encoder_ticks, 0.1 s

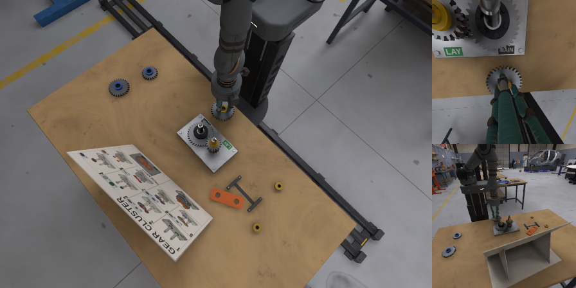R joints 4 -57 48 137 -1 -6 17, 366 195 59, 0 0 -100, 66 -75 0, 32. Torso joints 886. Base. Camera 719 495 953, -24 -22 -94, -74 67 3
2089,1396,2594,3607,2033,1981,2238,32,886,0,0,2048

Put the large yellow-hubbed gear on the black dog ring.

2098,1394,2456,3612,2035,2136,2153,24,886,0,0,2048
